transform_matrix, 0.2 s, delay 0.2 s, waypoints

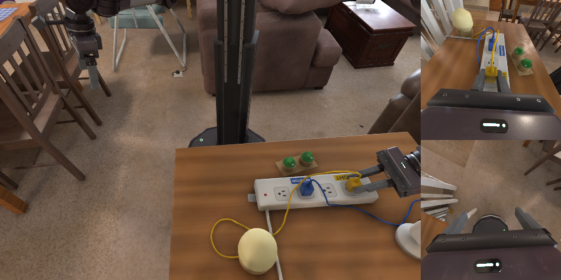R 325 -352 985, 19 -17 -97, -64 -77 0, 110. L 408 423 823, 29 -83 -48, -94 -33 0, 25. Base. Camera 798 171 1382, -61 -21 -77, -27 96 -5
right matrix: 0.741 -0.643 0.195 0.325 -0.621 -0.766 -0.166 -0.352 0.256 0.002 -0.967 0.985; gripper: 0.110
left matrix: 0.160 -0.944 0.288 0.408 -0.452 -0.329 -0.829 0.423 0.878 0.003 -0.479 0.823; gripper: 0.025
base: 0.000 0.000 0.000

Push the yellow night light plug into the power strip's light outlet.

right matrix: 0.745 -0.637 0.195 0.326 -0.615 -0.770 -0.168 -0.352 0.258 0.005 -0.966 0.986
left matrix: 0.192 -0.942 0.275 0.404 -0.480 -0.335 -0.811 0.420 0.856 0.024 -0.516 0.802; gripper: 0.000
base: -0.001 0.000 0.000
